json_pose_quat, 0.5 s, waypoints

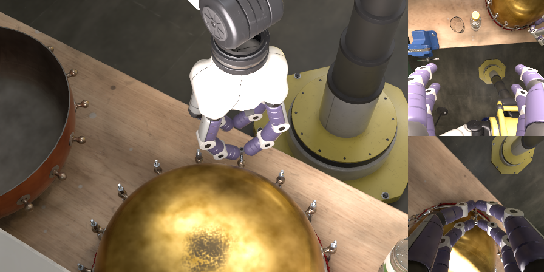R 663 2 122, 0 1 -100, -76 65 0, 0, tips 30 -12 234, 29 11 234, -29 16 235, -29 -16 235. L 491 353 399, 0 0 -100, 0 -100 0, 202, tips 29 117 235, 29 -117 235, -29 -117 235, -29 117 235. Camera 1131 300 1101, -38 -31 -87, -58 81 -3
{"right": {"position": [0.663, 0.002, 0.122], "rotation": [0.001, -0.419, 0.908, 0.002], "gripper": 0.000, "thumb": [0.030, -0.012, 0.234], "index": [0.029, 0.011, 0.234], "middle": [-0.029, 0.016, 0.235], "ring": [-0.029, -0.016, 0.235]}, "left": {"position": [0.491, 0.353, 0.399], "rotation": [0.000, 1.000, 0.000, 0.000], "gripper": 0.202, "thumb": [0.029, 0.117, 0.235], "index": [0.029, -0.117, 0.235], "middle": [-0.029, -0.117, 0.235], "ring": [-0.029, 0.117, 0.235]}}

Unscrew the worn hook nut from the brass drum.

{"right": {"position": [0.664, 0.002, 0.123], "rotation": [0.002, -0.429, 0.903, 0.002], "thumb": [0.030, -0.010, 0.233], "index": [0.029, 0.008, 0.233], "middle": [-0.029, 0.009, 0.233], "ring": [-0.029, -0.011, 0.233]}, "left": {"position": [0.492, 0.353, 0.400], "rotation": [0.000, 1.000, 0.001, 0.000]}}
